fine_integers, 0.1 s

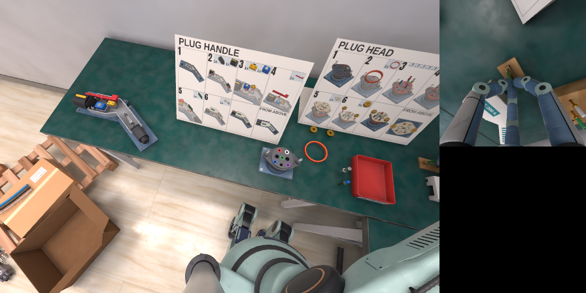R 529 -389 47, 0 0 -100, 64 -77 0, 1, tips 0 -9 146, 9 5 146, -7 3 146. Base. Camera 28 235 642, 32 16 -93, 45 -90 0
52916,-38871,4659,29562,10616,-17,117,0,-852,14585,882,476,14649,-662,287,14630,0,0,0

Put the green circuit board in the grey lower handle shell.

52917,-38870,4760,29561,10617,-15,0,0,-543,14433,275,156,14333,-205,141,14348,-6,19,0
